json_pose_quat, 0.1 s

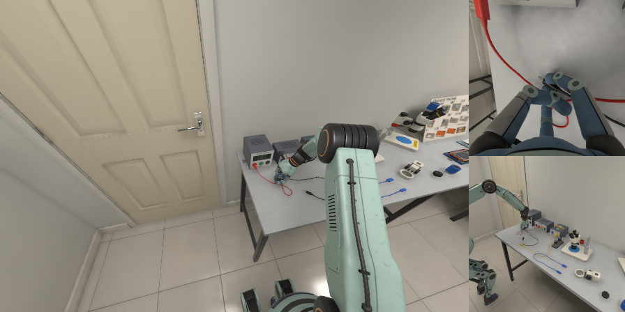R 540 -161 782, 15 39 -91, -34 -84 -42, 21, tips 0 28 100, 6 2 145, -19 10 149. Base. Camera 54 192 1498, 70 -16 -70, -22 -98 0
{"arm": {"position": [0.540, -0.161, 0.782], "rotation": [0.211, -0.958, 0.188, -0.039], "gripper": 0.021, "thumb": [0.000, 0.028, 0.100], "index": [0.006, 0.002, 0.145], "middle": [-0.019, 0.010, 0.149]}, "base": [0.000, 0.000, 0.000]}

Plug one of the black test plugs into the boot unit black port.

{"arm": {"position": [0.540, -0.160, 0.782], "gripper": 0.019, "thumb": [0.000, 0.027, 0.100], "index": [0.006, 0.001, 0.145], "middle": [-0.017, 0.010, 0.148]}}
